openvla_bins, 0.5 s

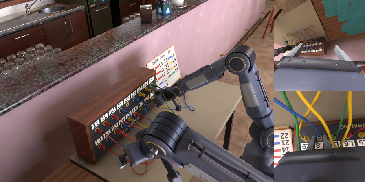R 77 66 1331, -57 36 73, -57 47 -68, 26. L 10 178 686, -21 42 88, -89 30 -35, 110. Base. Camera 832, -8 -85 -51

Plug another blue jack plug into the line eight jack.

161 112 106 127 137 133 82 128 128 128 128 128 128 255 128 128 128
